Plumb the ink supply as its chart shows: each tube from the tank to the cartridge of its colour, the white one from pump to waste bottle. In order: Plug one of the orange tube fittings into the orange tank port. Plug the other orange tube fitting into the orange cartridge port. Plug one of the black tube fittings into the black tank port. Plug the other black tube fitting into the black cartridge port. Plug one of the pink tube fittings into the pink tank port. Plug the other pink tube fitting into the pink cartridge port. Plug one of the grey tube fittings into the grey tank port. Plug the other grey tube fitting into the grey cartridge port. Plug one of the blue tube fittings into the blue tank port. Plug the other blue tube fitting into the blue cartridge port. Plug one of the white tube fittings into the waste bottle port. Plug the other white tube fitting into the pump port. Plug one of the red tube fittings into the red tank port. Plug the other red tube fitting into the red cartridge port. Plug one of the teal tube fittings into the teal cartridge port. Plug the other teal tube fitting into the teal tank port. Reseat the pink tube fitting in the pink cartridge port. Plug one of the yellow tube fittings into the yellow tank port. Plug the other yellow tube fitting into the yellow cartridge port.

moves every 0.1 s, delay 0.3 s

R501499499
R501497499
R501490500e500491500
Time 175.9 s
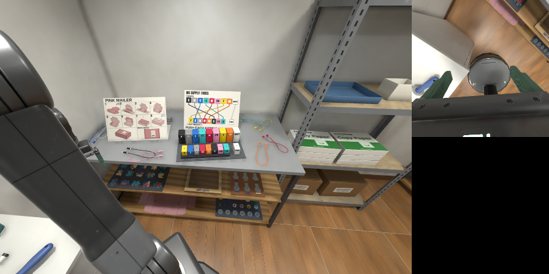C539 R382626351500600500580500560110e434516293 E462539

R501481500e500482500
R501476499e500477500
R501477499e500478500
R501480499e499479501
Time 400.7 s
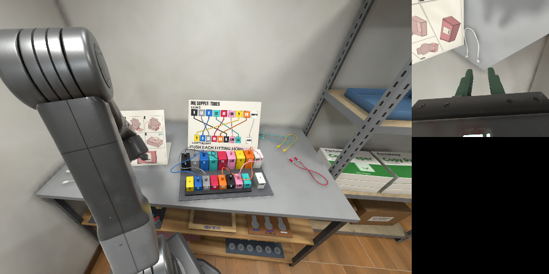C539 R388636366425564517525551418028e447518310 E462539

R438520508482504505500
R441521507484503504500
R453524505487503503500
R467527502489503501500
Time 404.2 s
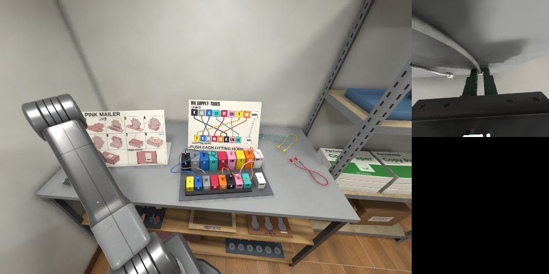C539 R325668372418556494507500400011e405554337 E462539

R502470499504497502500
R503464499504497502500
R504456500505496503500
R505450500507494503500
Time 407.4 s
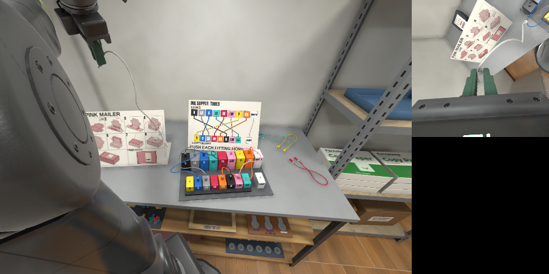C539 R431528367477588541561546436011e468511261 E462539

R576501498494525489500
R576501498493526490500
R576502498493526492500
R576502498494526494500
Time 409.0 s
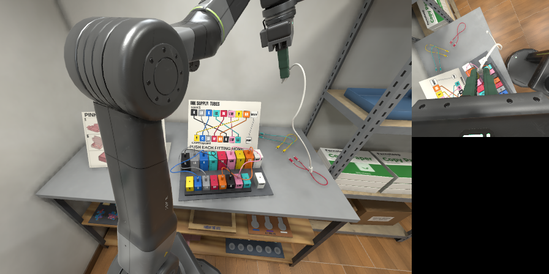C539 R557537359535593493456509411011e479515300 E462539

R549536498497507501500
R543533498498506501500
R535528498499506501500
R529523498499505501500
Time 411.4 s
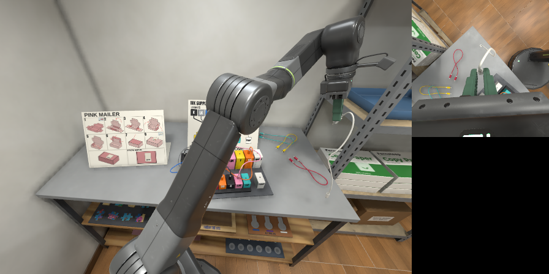C539 R604570356526594477433500426011e514537321 E462539

hold
hold
hold
hold
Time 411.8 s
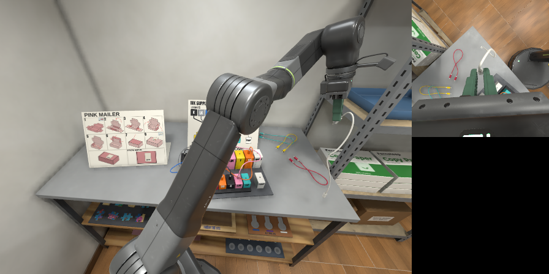C539 R604570356526594477433500426011e514537321 E462539

hold
hold
hold
hold
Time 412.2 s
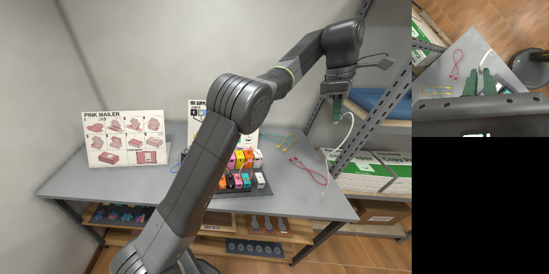C539 R604570356526594477433500426011e514537321 E462539

hold
hold
hold
hold
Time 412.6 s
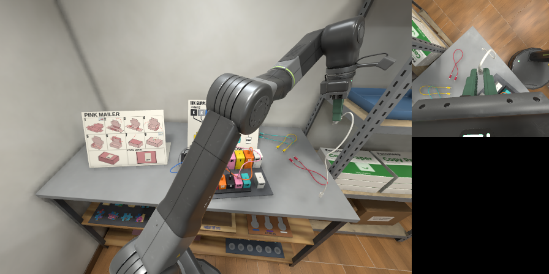C539 R604570356526594477433500426011e514537321 E462539

hold
hold
hold
hold
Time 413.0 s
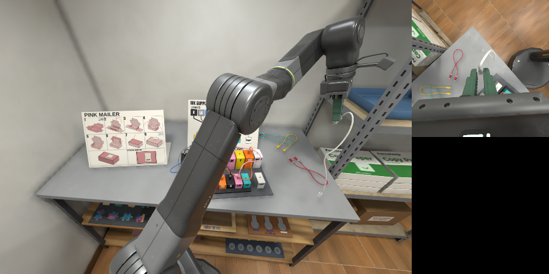C539 R604570356526594477433500426011e514537321 E462539

hold
hold
hold
hold
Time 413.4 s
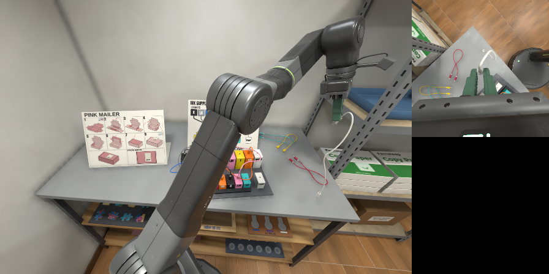C539 R604570356526594477433500426011e514537321 E462539

hold
hold
hold
hold
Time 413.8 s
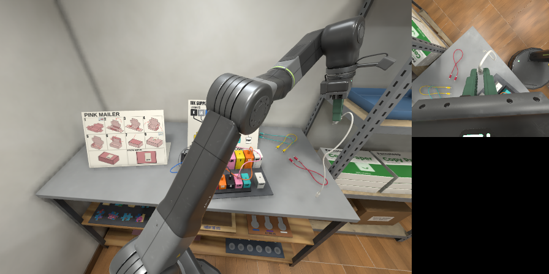C539 R604570356526594477433500426011e514537321 E462539

hold
hold
hold
hold
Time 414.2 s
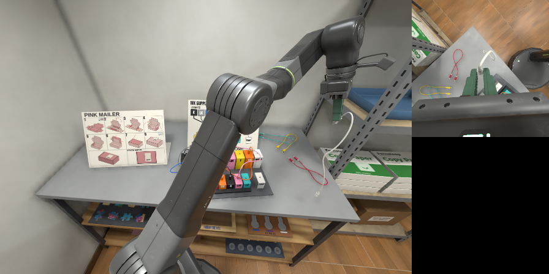C539 R604570356526594477433500426011e514537321 E462539

hold
R499500500
R497502504
R494506510
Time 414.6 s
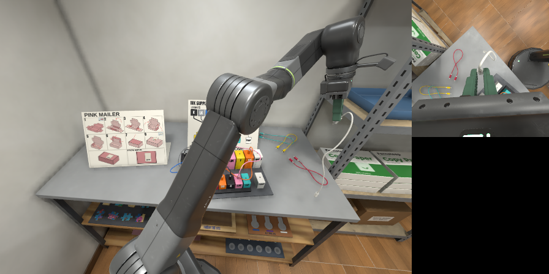C539 R604570356526594477433500426011e514537321 E462539

R491514518
R488523525
R485536526498500501500
R481546524495500502500
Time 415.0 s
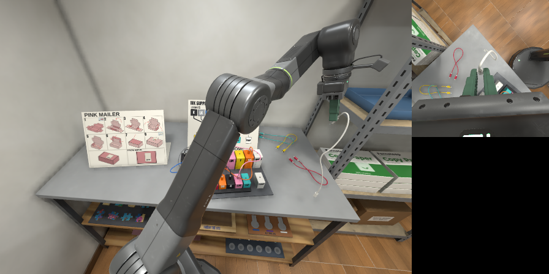C539 R603572359526594477433500426011e514537322 E462539

R474548524494500501500
R466544527494500499500
R461538529495499496500
R460536531496499495500
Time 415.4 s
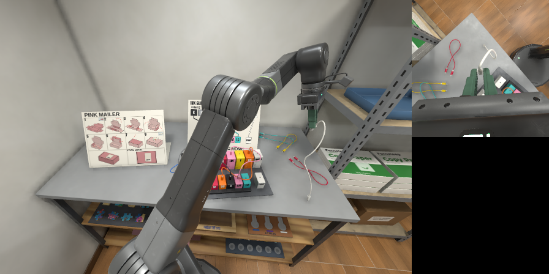C539 R597588370524593472433495426011e511540327 E462539

R461536531497500493500
R462538531498500492500
R464539532499499492500
R466541532500498492500
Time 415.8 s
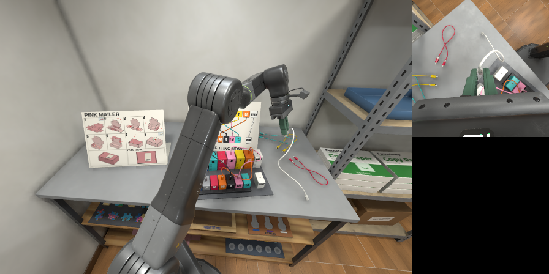C539 R581605383529589466433494426011e504540334 E462539

R470544529500498493500
R476546523499499494500
R490541510499501496500
R503533497498503498500
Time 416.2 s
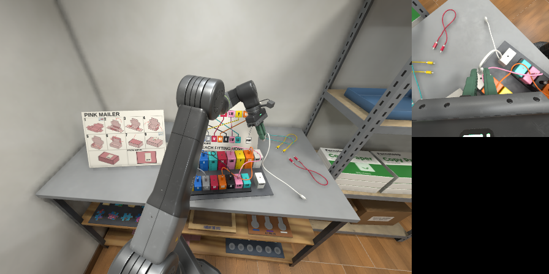C539 R567623397541584464434500425011e495544343 E462539

R510519490
R510508490
R506500493
hold
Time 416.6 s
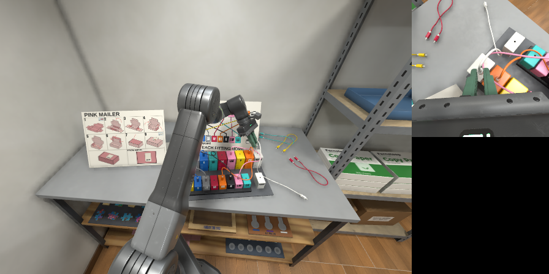C539 R564640400544581461432501427011e495553352 E462539

hold
hold
hold
hold
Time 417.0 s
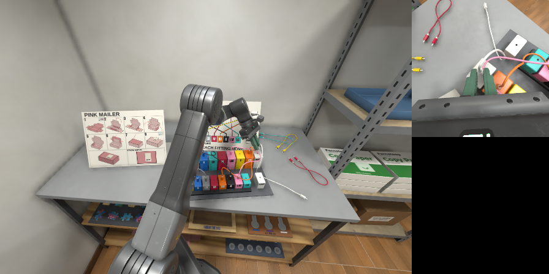C539 R566640398544581461432501427011e496553351 E462539

R500499498
R501499498
hold
hold
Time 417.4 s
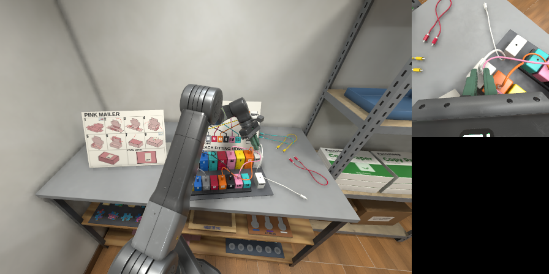C539 R566640398544581461432501427011e496553351 E462539

hold
hold
hold
R499502499
